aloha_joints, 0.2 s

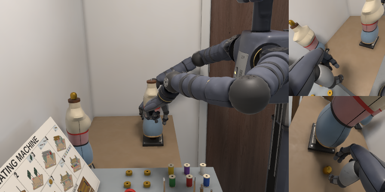R joints 52 64 -78 75 120 -47 -75, 511 -371 65, 0 0 -100, 44 90 0, 42, tips 15 18 124, 24 75 125, 6 75 125, -10 40 66, -22 39 60. L joints 85 59 -94 122 76 -46 37, 460 121 263, -15 -21 -97, -82 57 0, 10, tips 14 -29 124, 15 -66 126, 6 -44 74, -10 -40 66, -21 -39 60. Torso joints 716. Base. Camera 487 1152 680, 3 -96 -29, -100 -2 -3
[1.487, 1.038, -1.637, 2.131, 1.320, -0.802, 0.640, 0.11, 0.014, -0.029, 0.124, 0.015, -0.066, 0.126, 0.006, -0.044, 0.074, -0.010, -0.040, 0.066, -0.021, -0.039, 0.060, 0.906, 1.109, -1.363, 1.313, 2.086, -0.812, -1.312, 0.44, 0.015, 0.018, 0.124, 0.024, 0.075, 0.125, 0.006, 0.075, 0.125, -0.010, 0.040, 0.066, -0.022, 0.039, 0.060, 0.716, 0.000, 0.000, 0.000]

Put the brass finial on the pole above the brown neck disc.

[1.483, 1.037, -1.639, 2.130, 1.315, -0.798, 0.640, 0.11, 0.014, -0.029, 0.124, 0.015, -0.065, 0.126, 0.006, -0.044, 0.074, -0.010, -0.040, 0.066, -0.022, -0.039, 0.059, 0.879, 1.067, -1.387, 1.249, 2.126, -0.780, -1.379, 0.38, 0.015, 0.024, 0.124, 0.024, 0.072, 0.125, 0.006, 0.073, 0.125, -0.010, 0.040, 0.065, -0.022, 0.039, 0.059, 0.717, 0.000, 0.000, 0.000]
